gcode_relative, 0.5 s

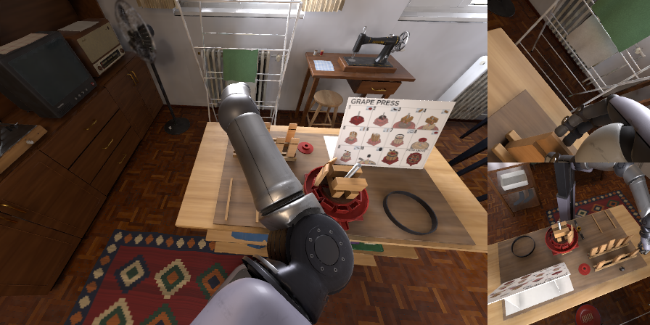R 567 -510 146, -11 12 -99, 63 -76 -16, 17, tips 13 25 104, 20 54 106, 5 55 105, -8 34 56. Base. Head -46 53. Camera 104 -56 683, 42 -43 -80, -72 -70 0

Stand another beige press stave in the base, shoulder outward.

G91 G1 X-0.2 Y0.1 Z-0.7 A0.0 B0.0 C0.0 S17.4
